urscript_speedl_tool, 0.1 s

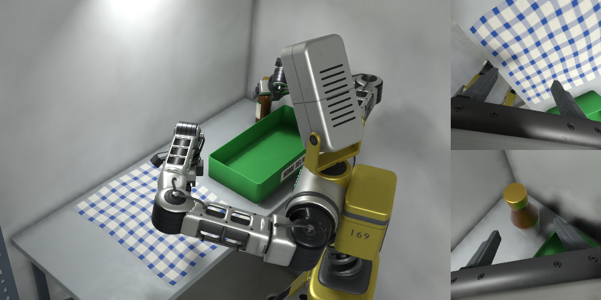R 214 1113 1822, -12 74 66, 98 0 18, 91. L -57 1080 1216, 0 100 0, -6 0 100, 91. Base. Camera 1262, 3 60 80, 100 -5 0

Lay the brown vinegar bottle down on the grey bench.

speedl(in_tool([-0.013, 0.000, 0.207, 0.00, 0.00, 0.00]), a=5) # right
rq_move(58) # right
speedl(in_tool([0.000, 0.000, 0.000, 0.00, 0.00, 0.00]), a=5) # left
rq_move(44) # left
set_base([0.000, 0.000, 0.00])
